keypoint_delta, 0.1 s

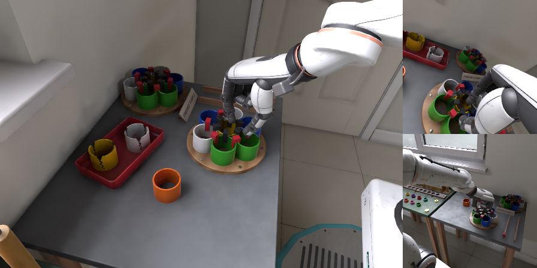R 107 406 492, -4 100 4, -65 -6 76, 14, tips 22 41 176, 22 92 178, 9 62 97, -14 58 87, -31 56 78. Base. Camera 493, 3 67 74, 100 -5 0

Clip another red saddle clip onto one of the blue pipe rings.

R508485511504501492503500511t500494500i500505500m500500507r500500503l501500502 B500500500
